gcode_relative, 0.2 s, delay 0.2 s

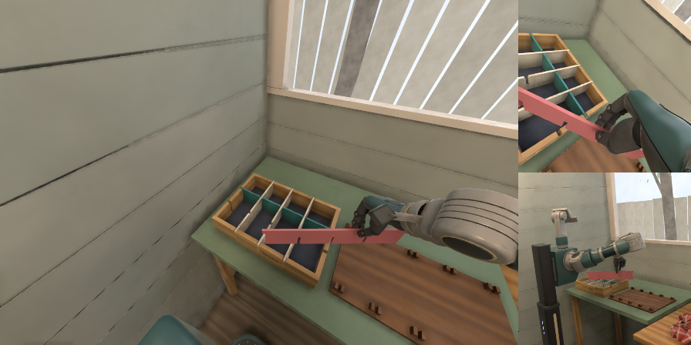R 448 -57 183, -6 9 -99, 89 46 -1, 1, tips 15 38 124, 24 53 126, 6 54 125, -10 43 55, -22 42 51. Base. Camera 125 39 576, 64 39 -67, 52 -86 0

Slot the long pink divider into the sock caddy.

G91 G1 X-9.6 Y44.3 Z-1.1 A0.2 B0.2 C-7.6 S0.0
